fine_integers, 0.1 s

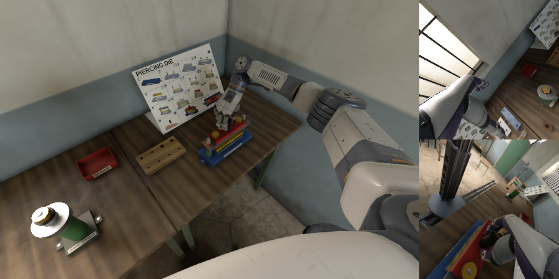R 575 -271 994, 0 0 -100, -50 87 0, 32, tips 15 23 125, 23 70 126, 7 70 125, -10 41 66, -21 39 60. L 358 515 1380, 0 0 -100, -100 0 0, 96, tips 15 12 123, 21 -106 124, 4 -106 125, -13 -107 122, -28 -104 102. Base. Head -20 51. Camera 122 -27 1518, 60 -22 -77, -35 -94 0
57480,-27141,99443,-8097,30323,13,3166,1493,2349,12455,2339,6990,12553,659,7040,12538,-999,4074,6552,-2147,3872,5966,35772,51507,137994,-22207,22217,9,9600,1503,1198,12309,2111,-10565,12424,399,-10619,12530,-1255,-10691,12154,-2815,-10436,10222,0,0,0,-3542,8832

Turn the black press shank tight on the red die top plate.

57475,-27154,99443,-7977,30406,-99,2173,1493,2949,12455,2339,6490,12553,659,6540,12537,-1001,4078,6568,-2122,3872,5967,35771,51525,137985,-22209,22217,10,9600,1500,1197,12309,2112,-10565,12424,399,-10619,12530,-1257,-10691,12154,-2817,-10436,10223,-2,-1,-1,-3534,8832
